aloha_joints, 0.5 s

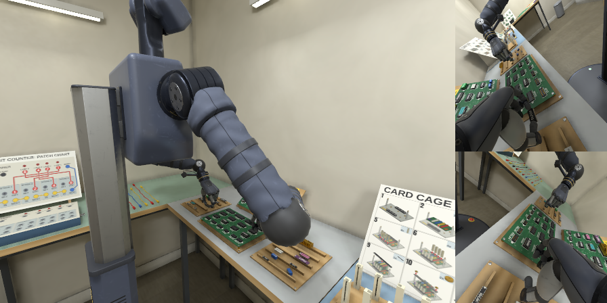R joints 13 40 -42 96 73 -61 -67, 379 -157 38, 0 0 -100, -1 100 0, 24, tips 16 20 106, 16 74 107, 7 44 75, -10 40 66, -21 39 59. L joints 4 45 -36 101 73 -59 -67, 352 187 39, 0 0 -100, -5 100 0, 15, tips 18 -26 107, 17 -66 108, 6 -45 63, -10 -42 56, -22 -41 51. Torso joints 861. Base. Camera -169 -650 506, 60 78 -18, 79 -61 0
[0.079, 0.778, -0.626, 1.759, 1.282, -1.028, -1.164, 0.16, 0.018, -0.026, 0.107, 0.017, -0.066, 0.108, 0.006, -0.045, 0.063, -0.010, -0.042, 0.056, -0.022, -0.041, 0.051, 0.222, 0.702, -0.732, 1.674, 1.272, -1.063, -1.164, 0.25, 0.016, 0.020, 0.106, 0.016, 0.074, 0.107, 0.007, 0.044, 0.075, -0.010, 0.040, 0.066, -0.021, 0.039, 0.059, 0.861, 0.000, 0.000, 0.000]

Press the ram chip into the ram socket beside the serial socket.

[0.150, 0.626, -0.725, 1.735, 1.126, -1.047, -1.047, 0.00, 0.018, -0.032, 0.104, 0.019, -0.059, 0.105, 0.006, -0.044, 0.063, -0.010, -0.042, 0.057, -0.021, -0.042, 0.051, 0.236, 0.778, -0.666, 1.551, 1.435, -1.103, -1.371, 0.26, 0.017, 0.019, 0.107, 0.017, 0.074, 0.107, 0.007, 0.044, 0.075, -0.010, 0.040, 0.066, -0.021, 0.039, 0.059, 0.861, 0.000, 0.000, 0.000]
